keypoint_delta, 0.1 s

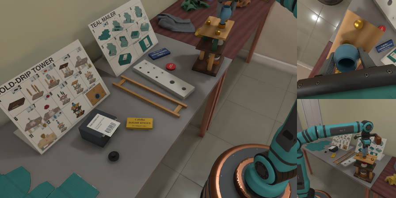R 367 514 1066, 0 100 0, -97 0 -23, 59. Camera 821, 0 72 70, 100 0 0

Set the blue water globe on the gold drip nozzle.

R500507499490501499509501503
